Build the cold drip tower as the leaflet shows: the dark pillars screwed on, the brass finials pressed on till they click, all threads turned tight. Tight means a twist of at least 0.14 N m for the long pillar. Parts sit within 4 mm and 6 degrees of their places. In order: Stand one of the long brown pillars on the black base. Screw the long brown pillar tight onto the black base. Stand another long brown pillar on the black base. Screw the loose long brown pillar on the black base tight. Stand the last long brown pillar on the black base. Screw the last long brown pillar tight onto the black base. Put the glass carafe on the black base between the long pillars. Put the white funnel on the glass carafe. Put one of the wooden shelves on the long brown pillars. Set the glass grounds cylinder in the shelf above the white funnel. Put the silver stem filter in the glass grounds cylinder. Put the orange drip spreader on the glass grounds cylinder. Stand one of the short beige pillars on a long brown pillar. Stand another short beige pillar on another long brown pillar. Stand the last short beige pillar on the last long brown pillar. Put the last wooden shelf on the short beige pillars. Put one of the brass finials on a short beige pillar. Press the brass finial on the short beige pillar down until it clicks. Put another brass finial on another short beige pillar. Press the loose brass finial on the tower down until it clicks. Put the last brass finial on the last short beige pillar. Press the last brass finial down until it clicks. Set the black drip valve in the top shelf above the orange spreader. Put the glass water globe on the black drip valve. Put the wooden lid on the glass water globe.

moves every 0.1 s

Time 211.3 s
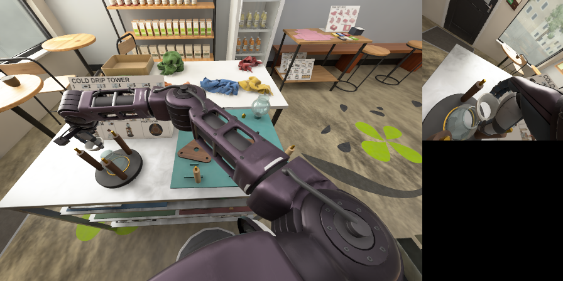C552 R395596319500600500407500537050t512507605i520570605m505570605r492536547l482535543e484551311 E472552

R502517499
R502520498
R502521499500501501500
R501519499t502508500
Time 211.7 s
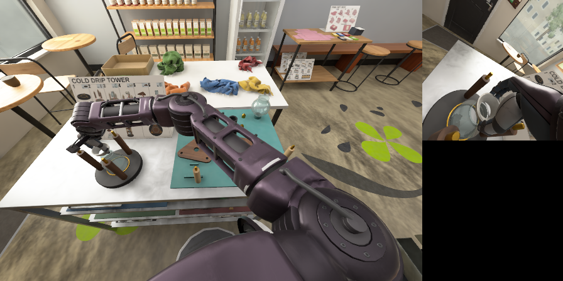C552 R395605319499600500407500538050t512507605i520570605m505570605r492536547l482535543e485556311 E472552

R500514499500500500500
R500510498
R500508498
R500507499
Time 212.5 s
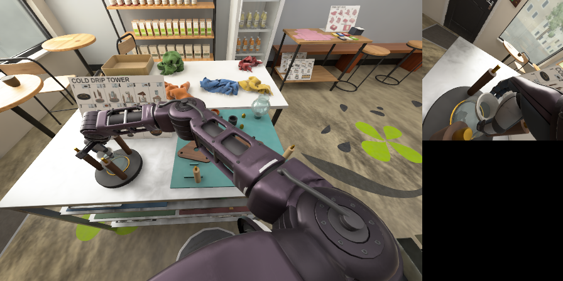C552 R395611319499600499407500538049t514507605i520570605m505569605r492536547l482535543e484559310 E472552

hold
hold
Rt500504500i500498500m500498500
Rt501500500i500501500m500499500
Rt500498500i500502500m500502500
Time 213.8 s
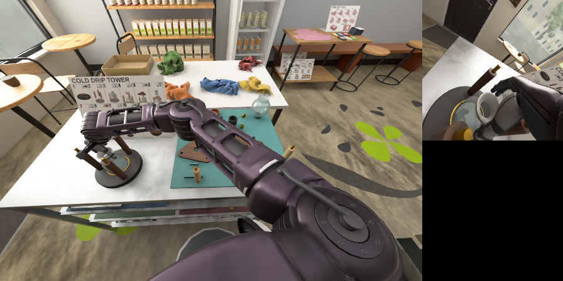C552 R395611319499600499407500538072t513497604i520581605m505582606r492535553l482533549e484559310 E472552

hold
R500496499r500500501l500500501
R501491499r500500501
R503482500
R506473501500501500500
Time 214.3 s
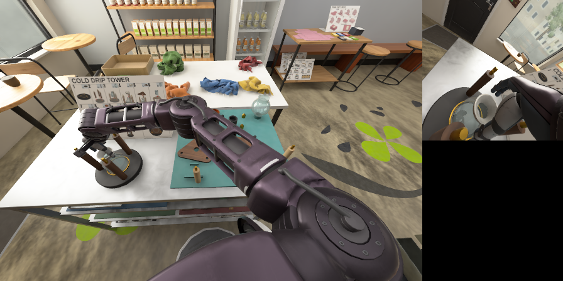C552 R396607319499600500407499538072t513497604i520581605m505582606r492534555l482533550e485557311 E472552

R514470504500502500500t500506500i500496500m500496500r500499501
R526471509500504500500e525479518
R535477512500505500500t500506500i500496500m500496500
R539484514500505499500t500505500i500496500m500496500
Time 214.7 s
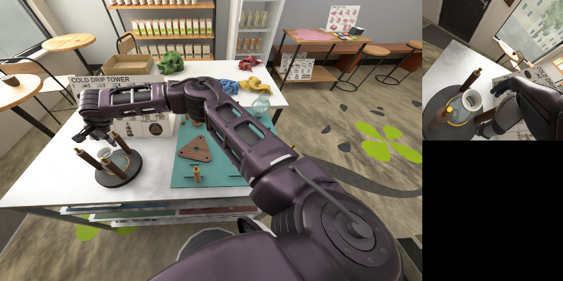C552 R406595323499600500410499543063t513502604i520578605m505578606r492534556l482533550e495548318 E472552

R540497514500505499500i500496500m500495500
R541511514500505499500i500496500
R542521514499506499500t500504500i500499500m500499500
R542524514499506500500t500509500i500497500m500497499r500500498l500500498e540509510
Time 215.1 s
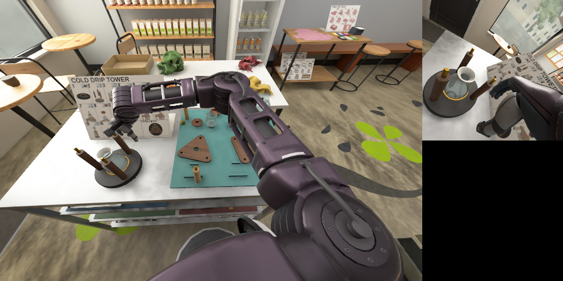C552 R423598330499600500413499550055t513506604i520573605m505574606r492534556l482533550e512550324 E472552

R542525514500506500500t499500500i500499500m500499500r499500500l501500500
R542524515500506499500l501500500
R541524514500505499500r500500501l500500501
R542526514500505499500t500498500
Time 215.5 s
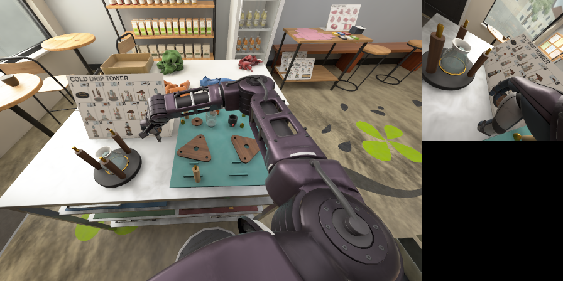C552 R442607337499600500418500557053t512507604i520572605m505573605r491533555l482533550e528554327 E472552

R542526514500506499500
R542525515500506499500e536510495
R539523514500505500500e532507494
R536522512500505500500
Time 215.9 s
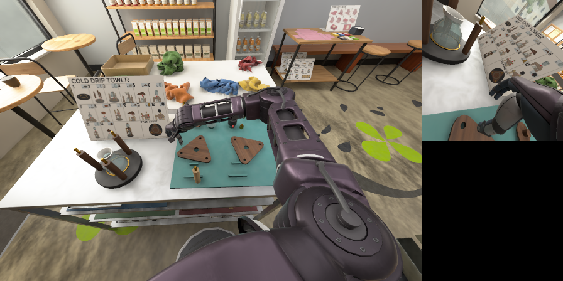C552 R459620344500600500423500564054t512506604i520572605m505573606r492534555l482533550e543560325 E472552

R532520510500505499500
R524514508
R516509505501502500500
R509505503
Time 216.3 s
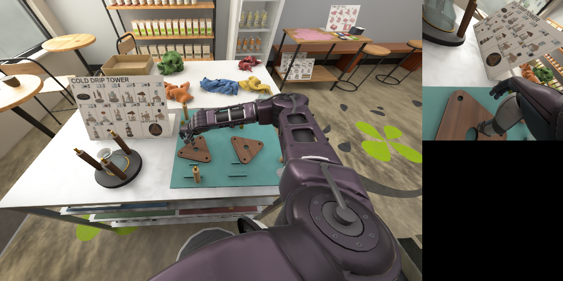C552 R471627347500600500426500568054t512506604i520572605m505573606r492534555l482533550e552563322 E472552

R504502501500501500500
hold
R500500499
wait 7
R499499499
hold
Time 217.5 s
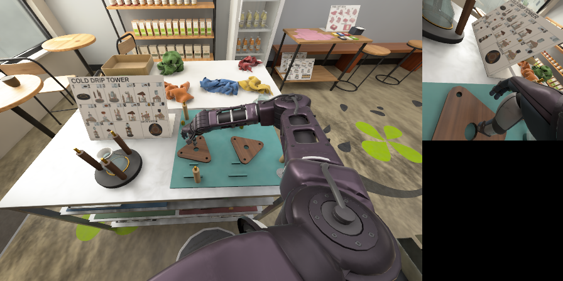C552 R472628348500600500427500568054t512506604i520572605m505573606r492534555l482533550e553563322 E472552

R499499499
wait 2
R499504499
R500510498
R500517498
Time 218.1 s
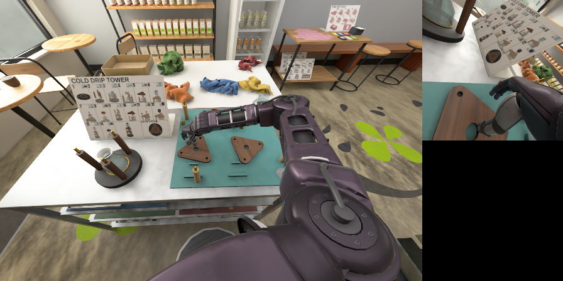C552 R472630348500600500427500568054t512506604i520572605m505573606r492534555l482533550e552564322 E472552

R500521499
R500517499
R500511499
R500505499
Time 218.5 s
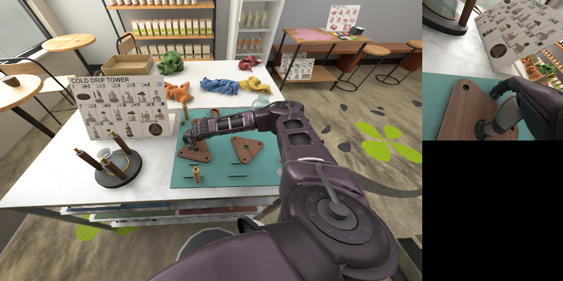C552 R472637348500600500427500568054t512506604i520572605m505573605r492534555l482533550e551568321 E472552

hold
hold
Rt500506500i500494500m500494500
Rt500502500i500499500m500499500
Rt500507500i500497500m500496500r500500499l500500499
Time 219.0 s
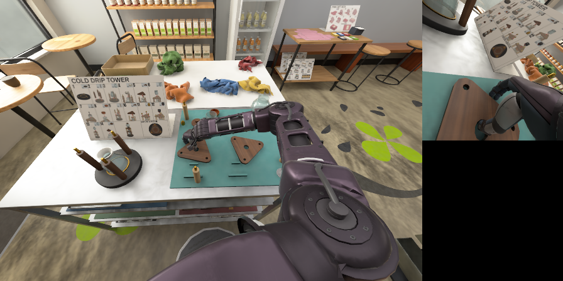C552 R472637348500600500427500568048t512509605i520569605m505571605r492534555l482533550e551569321 E472552

Rt501513499i500495500m500493499r500500497l501500498
Rt501516498i500493499m500492499
Rt501515498i499493499m500493499l501500498
Rt501514498i499491499m500492499r500500498l501500498
Rr500500498
Rr500500498l500500498
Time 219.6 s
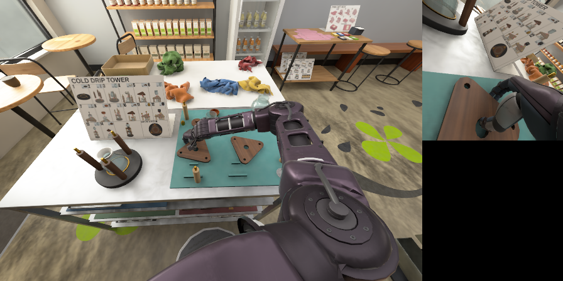C552 R472637348500600500427500568040t513514605i520566605m505566605r492533552l483533547e551569322 E472552

Rt501515497r500500498l500500498
hold
R500501499501500500500r500500498l500500498
R500499498505500504500
R501496498508500508500
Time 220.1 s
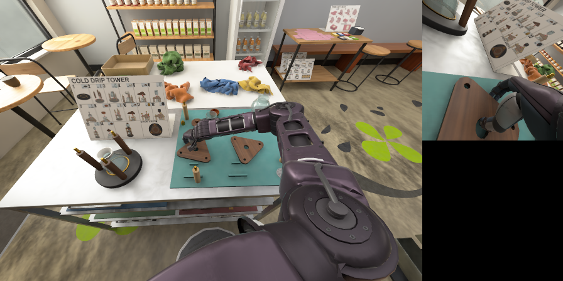C552 R472637348498600503427496568040t513514604i520566605m505566605r492533549l482533544e553570321 E472552

R501496498510500511500e518510491
R501496498510500511500m500492498r499501499l500501499e516510491
R500495498507500507500
R499495499502500502500
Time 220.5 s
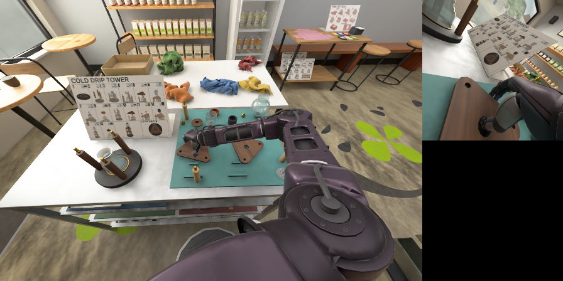C552 R472635348485598515429479567040t512514604i520567605m505567605r492534548l482533543e558573318 E472552

R498492500497500496500
R498488501493500493500t501514498r500501499l500501500
R499490500494500495500
hold
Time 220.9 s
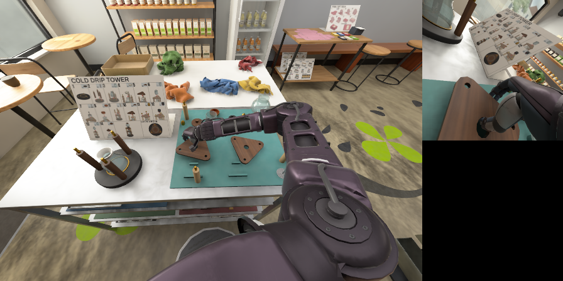C552 R472631348491599508428488568040t512514604i520566605m505566605r491535547l482534543e556568320 E472552

R500498498500500499500
R499498499
hold
hold
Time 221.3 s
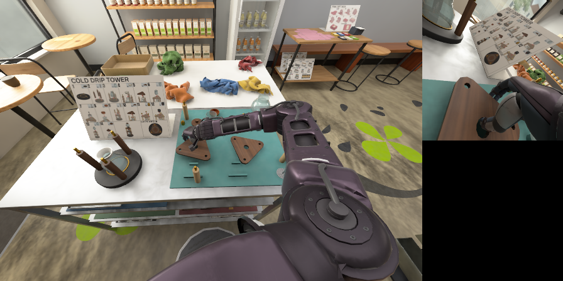C552 R472631348492599508427489568040t512514604i520566605m505566605r491535547l482535543e556567320 E472552

hold
R496495497
R490490493
R481482488500499500500
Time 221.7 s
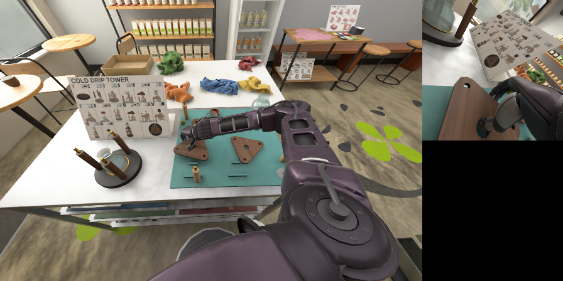C552 R469628346492599508427489568040t512514604i520566605m505566605r491535547l482535543e554567321 E472552

R473476484500498499500
R467472480499498499500
R464471479499498499500e470489509
R462470478e467485509
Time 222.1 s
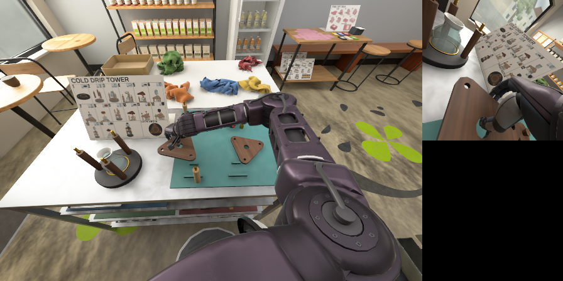C552 R455616338493600507425490566040t512514604i520566605m505566605r491535547l482535543e544563324 E472552

R462469478500498500500
R463469478500497500500
R463469478
R463469478499498499500
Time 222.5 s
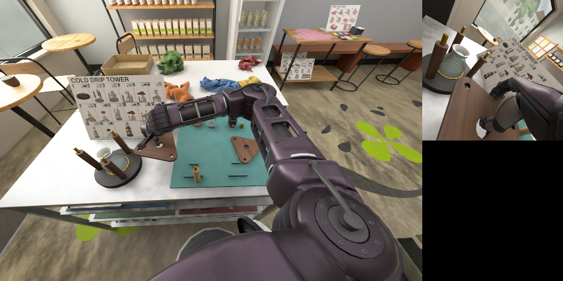C552 R439603329493600506423491563040t512514604i520566605m505566605r491535547l482535543e529557326 E472552

R462469477499498499500e461482498
R462471477500498500500e459478495
R461473477500497500500
R459480476e458477488
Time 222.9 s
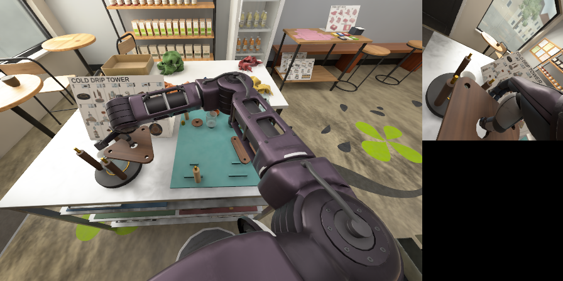C552 R422592319494600505421492561040t512514604i520566605m505566605r491535547l482535543e511550324 E472552

R456488474500498500500e454484484
R455493473500497499500e456492481
R455495473500497500500
R457495475500497500500
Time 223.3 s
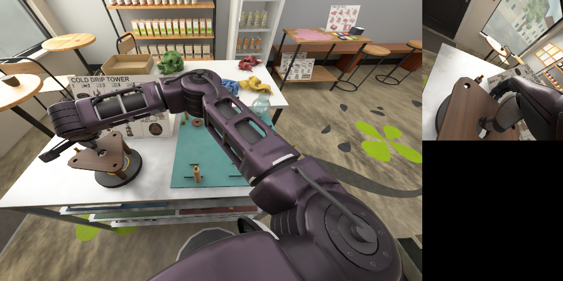C552 R403589308495600504419493558040t512514604i520566605m505566605r491535547l482535543e492544316 E472552

R463496477
R473497483500499500500
R484498490
R493499495500499501500
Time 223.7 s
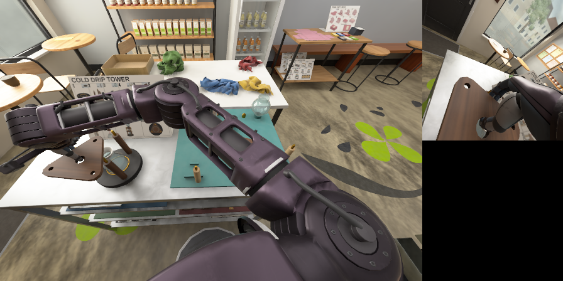C552 R393588302495600504418494556040t512514604i520566605m505566605r491535547l482535543e481545308 E472552

hold
hold
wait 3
R501499499
hold
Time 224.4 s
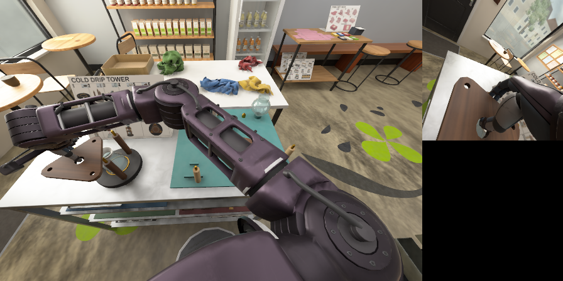C552 R393588302494600504417493556040t512514604i520566605m505566605r491535547l482535543e480545307 E472552

R501499499
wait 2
B500501499
B502508489
B507521473
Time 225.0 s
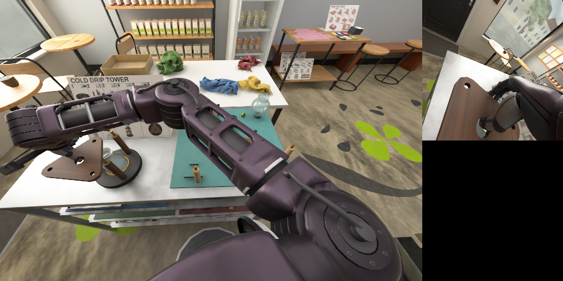C552 R393587302494600504417493556040t512514604i520566605m505566605r491535547l482535543e479545307 E472552

B512535456
B515544445
B516548440
R500500500 B515544444
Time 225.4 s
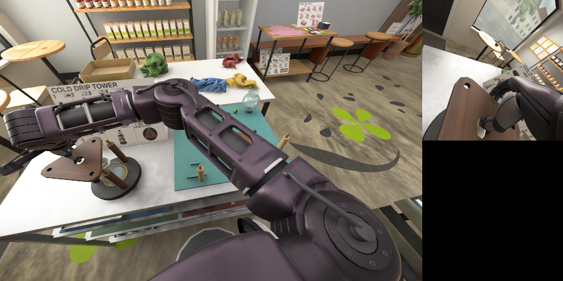C552 R393588302495600504417493556040t512514604i520566605m505566605r491535547l482535543e480545308 E472552

B512535454
B507522471
B503509489
hold
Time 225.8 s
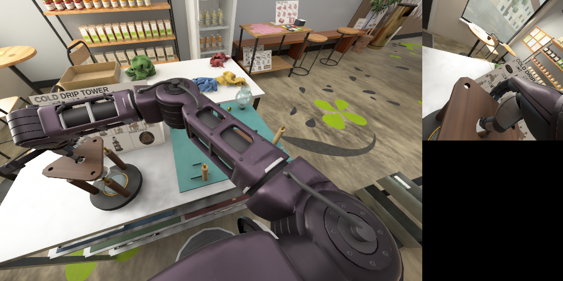C552 R394588302495600504417494556040t512514604i520566605m505566605r491535547l482535543e482545308 E472552

hold
hold
hold
hold
